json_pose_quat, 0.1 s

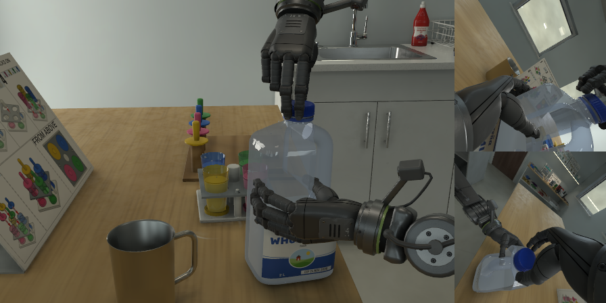R 458 -6 246, 1 0 -100, 50 87 0, 50, tips 12 8 104, 20 70 105, 6 70 105, -8 34 56, -18 33 50. L 483 20 150, 20 -96 18, -97 -18 16, 61, tips 0 -3 104, 20 -76 105, 6 -78 105, -8 -82 102, -23 -86 86. Base. Camera 685 610 407, -20 -92 -33, -98 21 -1
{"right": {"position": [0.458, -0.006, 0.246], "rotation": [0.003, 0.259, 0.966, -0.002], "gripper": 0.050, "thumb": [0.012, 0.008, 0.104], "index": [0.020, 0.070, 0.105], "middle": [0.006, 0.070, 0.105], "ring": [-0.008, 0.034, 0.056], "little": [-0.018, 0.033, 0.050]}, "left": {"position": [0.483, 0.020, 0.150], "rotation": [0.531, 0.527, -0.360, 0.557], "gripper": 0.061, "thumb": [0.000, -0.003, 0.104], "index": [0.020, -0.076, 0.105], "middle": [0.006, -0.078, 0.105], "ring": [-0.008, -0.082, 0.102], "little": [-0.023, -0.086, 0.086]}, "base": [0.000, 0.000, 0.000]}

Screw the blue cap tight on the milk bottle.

{"right": {"rotation": [0.001, 0.184, 0.983, -0.002], "ring": [-0.008, 0.034, 0.055], "little": [-0.018, 0.033, 0.049]}, "left": {"position": [0.484, 0.020, 0.150], "rotation": [0.526, 0.522, -0.365, 0.563], "gripper": 0.047, "thumb": [-0.005, -0.037, 0.100], "index": [0.019, -0.053, 0.103], "middle": [0.006, -0.063, 0.104], "ring": [-0.008, -0.078, 0.103], "little": [-0.024, -0.086, 0.087]}}
